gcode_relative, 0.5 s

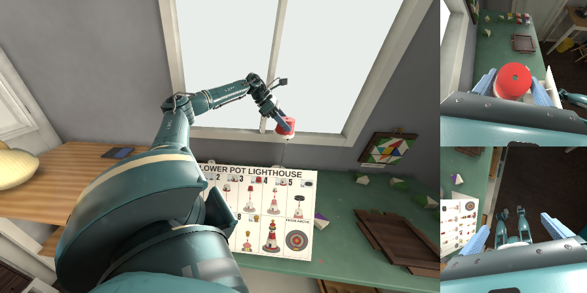R 403 -105 442, 0 0 -100, 0 -100 0, 110. L 531 464 357, 51 -54 -67, -72 -69 1, 70. Base. Head 65 31. Camera 67 82 582, 36 78 -52, 91 -42 0

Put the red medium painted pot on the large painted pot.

T2 G91 G1 X23.7 Y-6.1 Z-61.2 A0.0 B0.2 C-2.3 S65.2
